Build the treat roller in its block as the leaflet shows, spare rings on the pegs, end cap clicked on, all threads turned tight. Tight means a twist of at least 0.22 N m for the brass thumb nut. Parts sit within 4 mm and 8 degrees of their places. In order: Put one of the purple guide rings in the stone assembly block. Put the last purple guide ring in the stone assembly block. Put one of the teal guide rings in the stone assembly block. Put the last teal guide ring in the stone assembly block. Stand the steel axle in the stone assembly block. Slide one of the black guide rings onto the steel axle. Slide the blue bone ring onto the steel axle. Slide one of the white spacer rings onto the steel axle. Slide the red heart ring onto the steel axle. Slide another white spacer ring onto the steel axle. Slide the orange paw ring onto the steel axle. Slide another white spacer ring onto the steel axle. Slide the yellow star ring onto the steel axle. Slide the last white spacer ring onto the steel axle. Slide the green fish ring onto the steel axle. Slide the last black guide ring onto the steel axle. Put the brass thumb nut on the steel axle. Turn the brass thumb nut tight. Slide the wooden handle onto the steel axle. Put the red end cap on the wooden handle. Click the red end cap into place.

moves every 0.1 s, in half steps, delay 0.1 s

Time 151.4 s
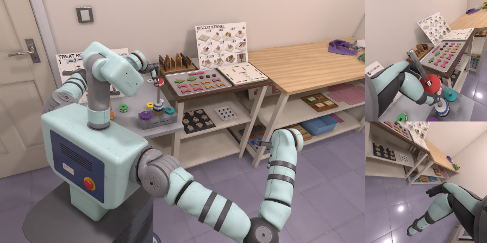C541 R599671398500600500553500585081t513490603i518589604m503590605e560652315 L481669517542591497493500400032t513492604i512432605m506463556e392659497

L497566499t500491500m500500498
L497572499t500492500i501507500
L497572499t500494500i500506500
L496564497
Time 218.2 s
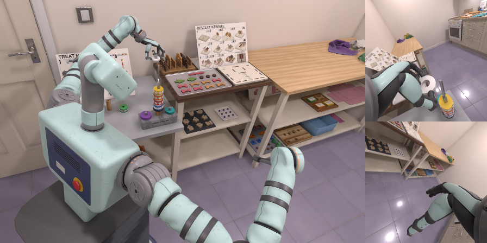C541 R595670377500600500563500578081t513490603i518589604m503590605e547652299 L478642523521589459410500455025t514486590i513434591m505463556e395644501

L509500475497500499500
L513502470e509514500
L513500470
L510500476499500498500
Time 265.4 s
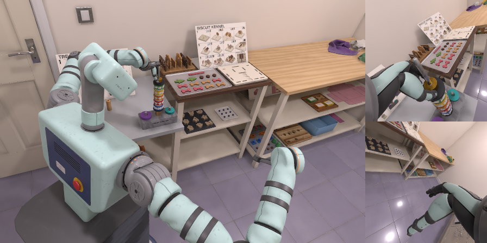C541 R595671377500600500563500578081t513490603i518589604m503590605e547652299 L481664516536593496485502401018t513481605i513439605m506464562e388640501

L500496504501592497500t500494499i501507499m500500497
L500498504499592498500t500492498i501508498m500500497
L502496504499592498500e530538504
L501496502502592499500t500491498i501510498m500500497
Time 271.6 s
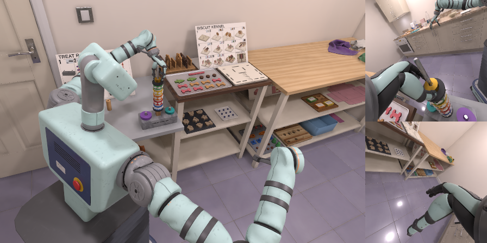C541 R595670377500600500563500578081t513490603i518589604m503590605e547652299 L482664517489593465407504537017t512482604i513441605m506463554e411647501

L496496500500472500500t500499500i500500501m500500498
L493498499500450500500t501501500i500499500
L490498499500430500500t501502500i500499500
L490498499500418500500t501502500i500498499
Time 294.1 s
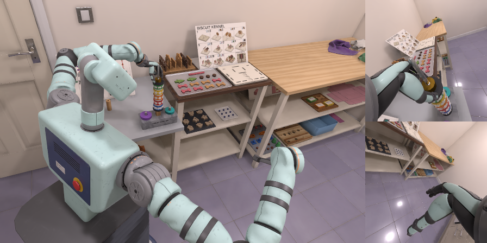C541 R595670377500600500563500578081t513490603i518589604m503590605e547652299 L481665516532593483448502415026t513487604i512433605m506464559e380636499

L498496496500412500500
L498496496502426499500
L498496496503448501500
L497496499501472502500
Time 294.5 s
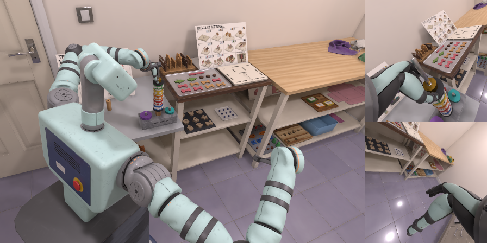C541 R596671377500600500563500578081t513490603i518589604m503590605e547652299 L481665516537593504504503400027t513488604i512433605m506464562e390630500

hold
hold
hold
Lt500497500i500503500
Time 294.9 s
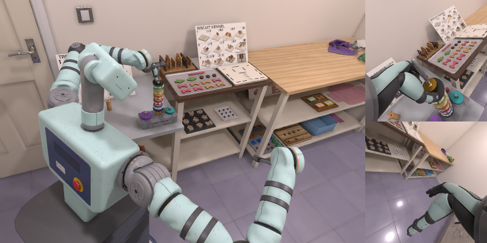C541 R595670377500600500563500578081t513490603i518589604m503590605e547652299 L481664517536593507511503401027t513488604i512433605m506464562e393628500

Lt500495500i500505500
Li500505500
L497498499500504500500t500495500i500505500
L497498499500520500500t500496500i500504500
L496498502499538498500i501505499
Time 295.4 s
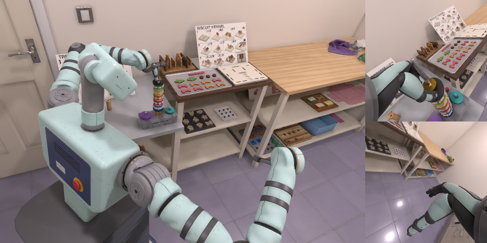C541 R595671377500600500563500578081t513490603i518589604m503590605e547652299 L481664517536593506510503401020t513483605i513438605m506464562e393629500

L495498503497562499500t500493498i501508498m500500498
L497498504498580501500t500490498i501511498m500500497
L500498504500588500500i501509498
L500496504499592498500t500490498i501510498m500500497
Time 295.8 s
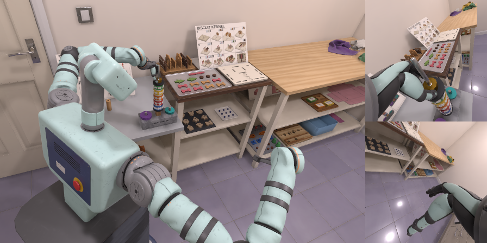C541 R595670377500600500563500578081t513490603i518589604m503590605e547652299 L481665516534593490467502406016t513481604i513441605m506464560e384633499

L500496504500592496500i502511498m500500497
L502496504500590496500
L503496501499590498500m500500497
L504496500500590500500
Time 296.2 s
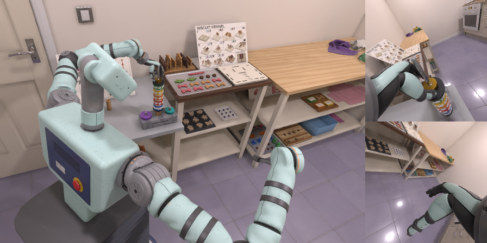C541 R595670377500600500563500578081t513490603i518589604m503590605e547652299 L481665517521593470415502448016t513481604i513441605m506464557e382640500

L504496498500592500500
L503496496499588498500t500491498i501509498m500499498
L502496495501572497500i501508498
L502496495502552499500t500492498
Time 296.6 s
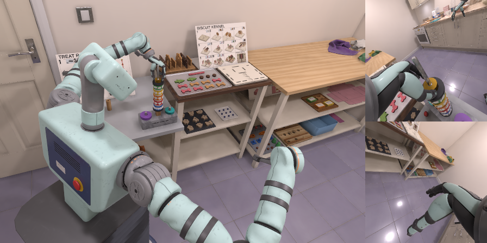C541 R595671378500600500563500578081t513490603i518589604m503590605e547652299 L482665517498593463401503513016t513481604i513442605m506464555e400645502

L498496496503528501500m500499499
Le524504498
Lt500490498i501509498
Li501510498
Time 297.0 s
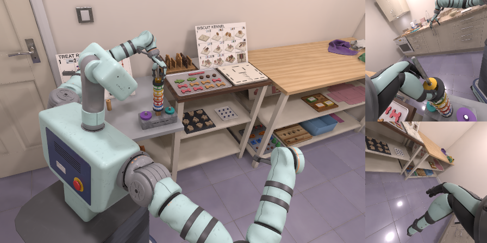C541 R595671377500600500563500578081t513490603i518589604m503590605e547652299 L482665517489593465407503537017t513481604i513441605m506462553e409644501

L496496497500498500500t500492498i501508498
L496496497500482500500t500497500i500503500
L496496500500460500500t500501500i500499500
L491496500500436500500t500501500
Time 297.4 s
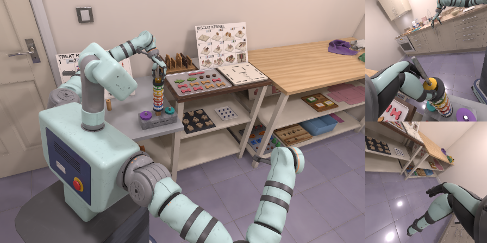C541 R596671377500600500563500578081t513490603i518589604m503590605e547652299 L482665517491593465405503531017t513481604i513441605m506462553e407645501

L490496499500418500500t501502500i500498500
L490498499500410500500t501502500i500498500
L493498499499408498500t501505500i500494500m500501502
L494498497499408498500t500504500m500501505
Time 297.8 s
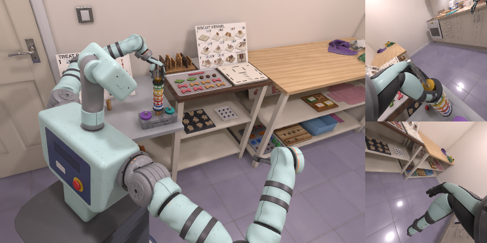C541 R595670377500600500563500578081t513490603i518589604m503590605e547652299 L481664517511593466403502474021t513483604i513439606m506462553e388645501

L493498495500410500500
L494496494500410500500m500500505
L495496496500408500500m500500505
L496496497500408500500
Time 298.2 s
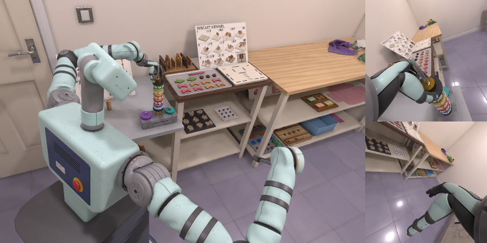C541 R595670377500600500563500578081t513490603i518589604m503590605e547652299 L481665516530593480442502419026t513487604i513434606m506463558e380636499

L498496496502410499500m500500503
L498494496502426499500
L498494496502448499500
L497496499500472500500
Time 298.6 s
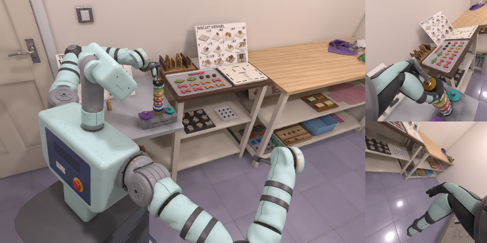C541 R595671377500600500563500578081t513490603i518589604m503590605e547652299 L481664516537593503501502400027t513487604i513433606m506463562e390631500

L496496500500490500500
hold
L497498499
hold
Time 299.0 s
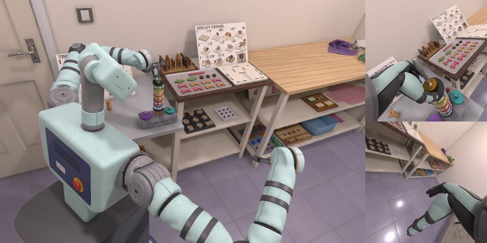C541 R595671377500600500563500578081t513490603i518589604m503590605e547652299 L481664516537593508514503401027t513487604i513433606m506463562e394629500

Lt500495500i500505500
hold
Li500505500
L497498499500502500500t500496500i500505500
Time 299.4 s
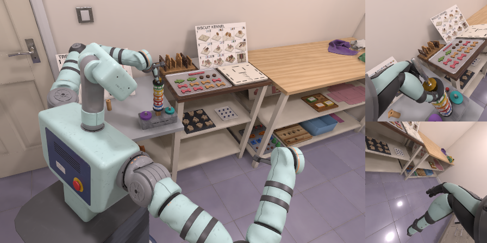C541 R595671377500600500563500578081t513490603i518589604m503590605e547652299 L481664516536593508514503401022t513485604i513437606m506463562e394629500

L496498500500512500500t500499500i500503500
L496498502500528500500t500495499i501507498m500500499
L496498502498550501500t500491499i501510498m500500497
L496498505498574501500t500491498i501509498
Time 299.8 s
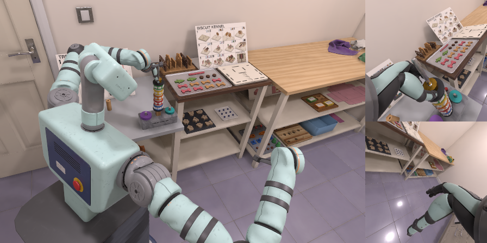C541 R595671377500600500563500578081t513490603i518589604m503590605e547652299 L481664516537593504503503400019t513483604i513439606m506463562e391631500

L497498506499588498500t500491498m500500497
L498498505499592498500t500491498i501508498m500500497
L500498504499592498500t500490498i501510498
L503496505501592497500m500500497
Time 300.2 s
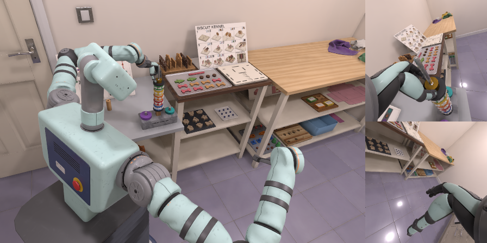C541 R595670377500600500563500578081t513490603i518589604m503590605e547652299 L481665517531593481445501416016t514480604i513441605m506463558e380636499

L505496504501592497500
L504498503499592498500
L504498500499592498500i502510498m500500498
L504496498501592497500
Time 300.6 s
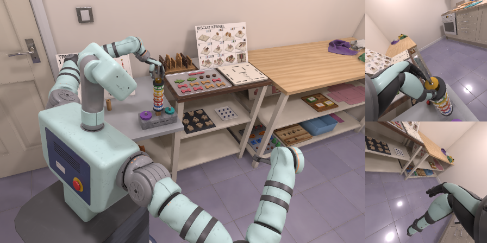C541 R595670378500600500563500578081t513490603i518589604m503590605e547652299 L481665517512593465404502471016t514480604i512441605m506463556e387643501

L503496496502582499500
L503496496502562499500m500499498
L500496496500540500500
L496496497501518502500
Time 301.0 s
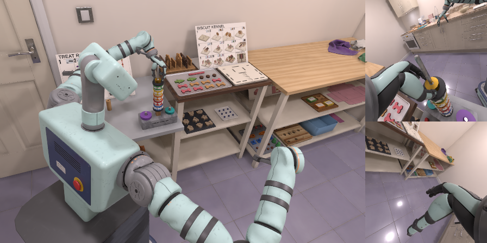C541 R596671378500600500563500578081t513490603i518589604m503590605e547652299 L482665517492593464405503530016t514480604i513441605m506463554e407644501

Lt499492498i501509498
Lt499496499i501506499
Lt499497499i501504499m500501502
hold
L496498497500496500500t500497500i501503500
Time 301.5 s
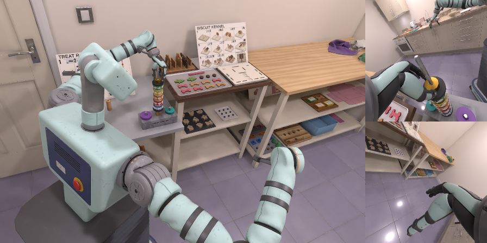C541 R595671377500600500563500578081t513490603i518589604m503590605e547652299 L482664517488593465407502537017t513481604i513441605m506462553e410644501

L495496498500480500500t500499500i500501500m500499499
L493496499500460500500t501500500i499500500
L491498500500436500500t500501500i499499500
L491498500502418499500t501502500i500498500e407510501
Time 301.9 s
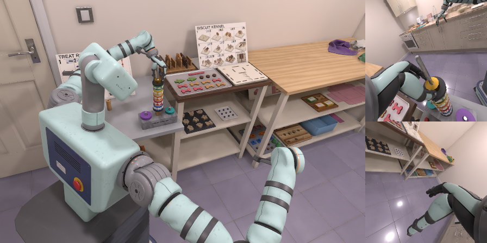C541 R596671377500600500563500578081t513490603i518589604m503590605e547652299 L482664517493593464402502522017t513481604i513441605m506462553e404645501

L490496499501410497500t500503500i500497500
L491496496501408497500t500506500i500494500m500501501
L493498495500408500500t500505500m500501504
L494498494500410500500i500495500m500502506
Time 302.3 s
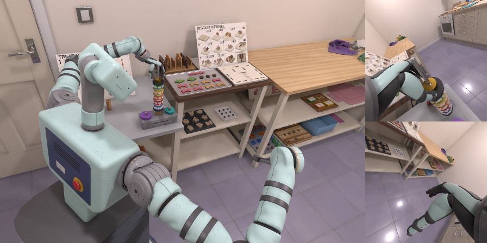C541 R595670377500600500563500578081t513490603i518589604m503590605e547652299 L481665517517593468409502458022t513484604i512437605m506462553e384643500

L496498493500410500500i500498500m500501506
L497496495499408498500m500500505
L497496495501406497500i500501500m500500504
L497496495502410499500
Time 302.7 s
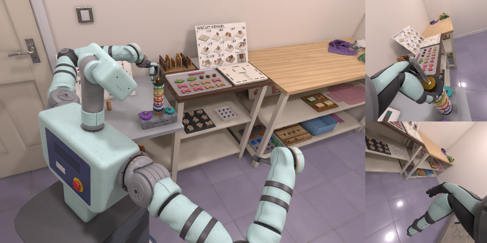C541 R595670377500600500563500578081t513490603i518589604m503590605e547652299 L481665516533593486457502410027t513487604i512433605m506464560e381635499

L498494496503426501500
L499494498503448501500
L499496498503472501500
L497498499500490500500
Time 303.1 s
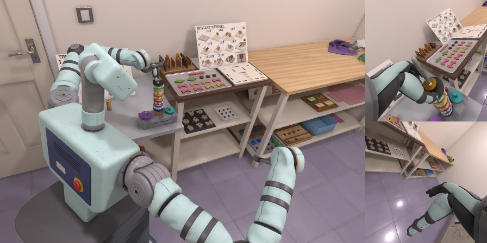C541 R596671377500600500563500578081t513490603i518589604m503590605e547652299 L481664516536593507510503401026t513488604i512434605m506464562e393630500

hold
hold
Lt500497500i500503500
Lt500495500i500505500
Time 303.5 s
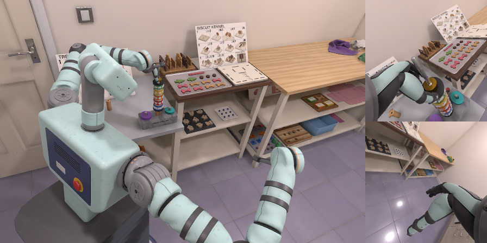C541 R595670377500600500563500578081t513490603i518589604m503590605e547652299 L481664516536593509515503401026t513488604i512434605m506464562e394629500

L497498499500502500500i500505500
L497496499500506500500t500496500i500506500
L496496500500520500500t499496500i500504500
L496498502500538500500t500498500i501504499
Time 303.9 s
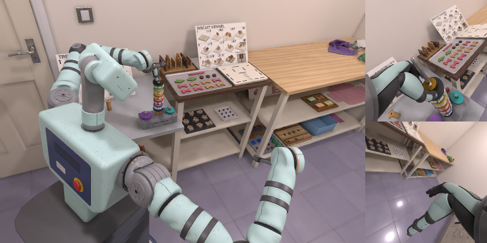C541 R595671377500600500563500578081t513490603i518589604m503590605e547652299 L481664516536593508513503401020t513483604i512439606m506464562e394629500

L496500502498562501500t500494499i501507498m500500498
L496498505498582501500t501490498i502511497m500500497
L497498506499590498500t500489498
L498498505499592498500i501510498m500500497
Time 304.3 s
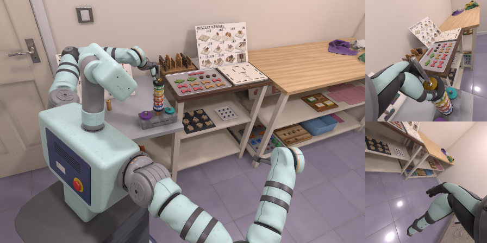C541 R595671377500600500563500578081t513490603i518589604m503590605e547652299 L481665516534594491469502405017t514482604i513441605m506464561e384634499

L499496507499592498500m500500497
L501496506499592498500
L502496504501592497500m500500497
L504496503501592497500
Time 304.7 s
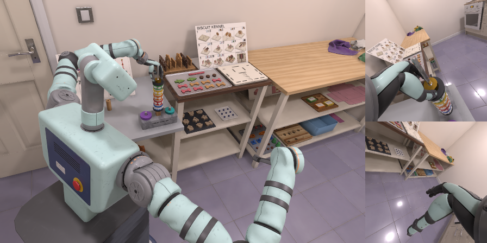C541 R595670377500600500563500578081t513490603i518589604m503590605e547652299 L481665517521593470415502447017t514482604i512441605m506464557e382640500

L504496500499592498500
L504496498499590498500m500500498
L503496496502574499500
L503496496502552499500
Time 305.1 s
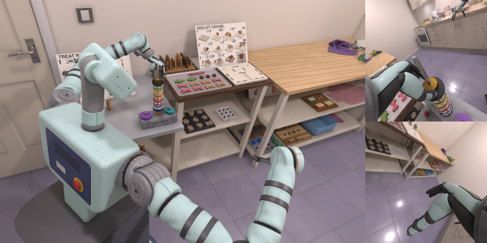C541 R595670378500600500563500578081t513490603i518589604m503590605e547652299 L481665518499593463401504512017t514481604i512441605m506464555e400645502

L498496496500528500500m500499499
L496496497501510502500
hold
hold
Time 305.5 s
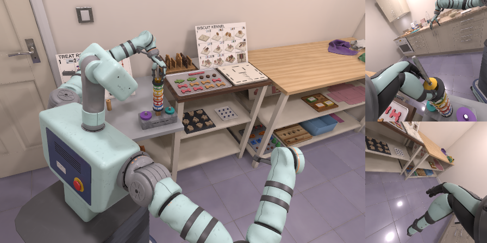C541 R595671377500600500563500578081t513490603i518589604m503590605e547652299 L481665517490593465407504537017t514481604i512441605m506463553e409644501

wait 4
L496494497
hold
hold
L495496498500480500500t499493499i501508499
L493496499500458500500t500497500i501503500e450518505
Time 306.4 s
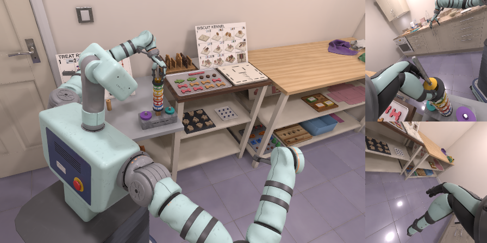C541 R595671378500600500563500578081t513490603i518589604m503590605e547652299 L481665517489593465407503537017t513481604i512441605m506463553e409644501

L491494500500436500500t501501500i500499500
L490496499502418499500t502501500i500498500
L490498499502410499500t501502500
L492498498499408498500t501503500i500498500
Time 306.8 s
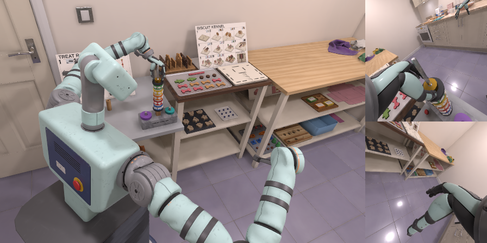C541 R595671377500600500563500578081t513490603i518589604m503590605e547652299 L481664517505593464400502492019t513482605i512439605m506463553e393646501

L495498496499408498500t501505500i500495500m500500501
L494498494500408500500t500505500i500494500m500501505
L496498493500408500500i500496500m500500505
L496496493502408499500t499501500i500499500m500500505
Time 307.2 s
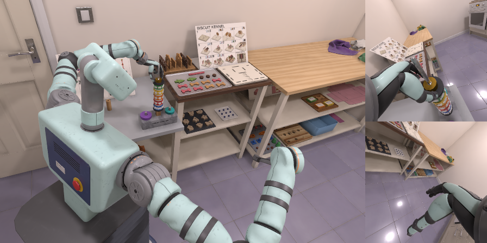C541 R595670377500600500563500578081t513490603i518589604m503590605e547652299 L481665517527593476429502430025t513487605i512435605m506463554e380639499

L497496495502408499500m499500505
L498496496500410500500
L501494497502428499500
L501494497503448501500
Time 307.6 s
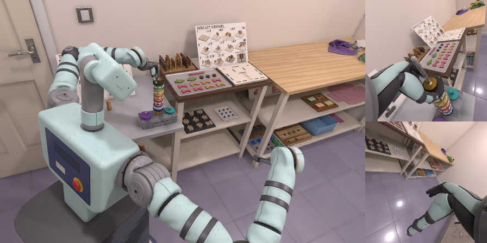C541 R595670377500600500563500578081t513490603i518589604m503590605e547652299 L481665516536593499490503401027t513488605i512434605m505464561e387632500

L497496499501470502500m500500501
hold
hold
hold
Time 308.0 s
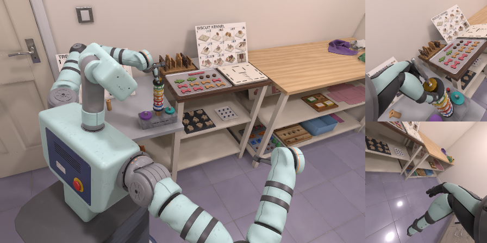C541 R596671377500600500563500578081t513490603i518589604m503590605e547652299 L481664517535593509515504401027t513488605i512434605m505464562e395629500

L497498499
hold
L499500498
hold
hold
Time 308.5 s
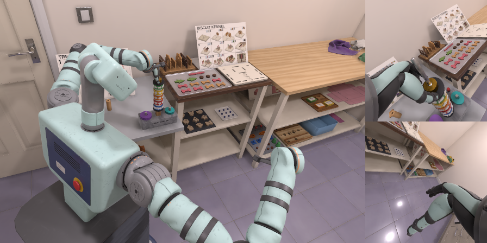C541 R595671377500600500563500578081t513490603i518589604m503590605e547652299 L481665516535593509515504401027t513488605i512434605m505464562e395629500

hold
Lt500495500i500505500
hold
L497498499499502498500t500495500i500506500
L497498499499506498500t500495500i500505500
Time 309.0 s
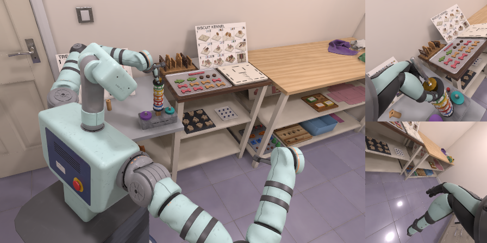C541 R595671377500600500563500578081t513490603i518589604m503590605e547652299 L481665516535593509514504401021t513484605i512437606m505464562e395629500

L496496502500520500500t500497499
L496498502500538500500t500493499i501508499m500500498
L496500502498562501500t501490498i502511497m500500497
L496498505498582501500
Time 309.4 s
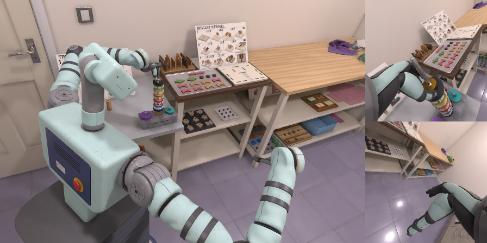C541 R595671377500600500563500578081t513490603i518589604m503590605e547652299 L481665516536593500493503400016t513481604i513440606m505464561e390632500

L497498506499590498500t500489498i501511497m500500497
L498496505501592497500
L501496506501592497500m500500497
L503496505499592498500
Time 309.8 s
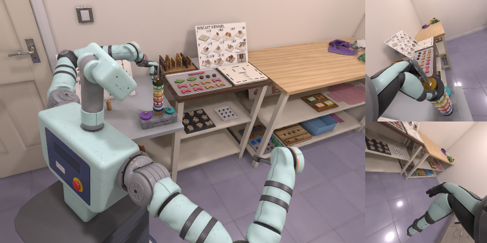C541 R595670377500600500563500578081t513490603i518589604m503590605e547652299 L481665517527594478432503427016t514481605i513442605m505464558e380637499

L504496503499592498500
L504496500499592498500m500500497
L504496500499592498500
L504496498501590497500t499490498i502509499
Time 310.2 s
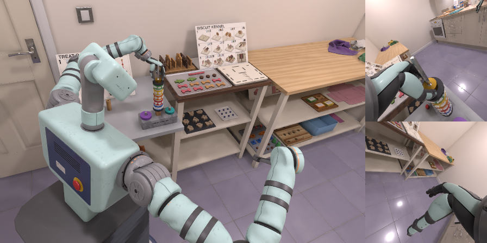C541 R595670378500600500563500578081t513490603i518589604m503590605e547652299 L481665517507593464401503487016t514481605i512442605m505464555e389644501

L503496496502574499500t498491498m500499498
L500496496502552499500t498492498
L498496496500528500500t498494498i501507498
L496496497501510502500t499496499i501506499m500500501
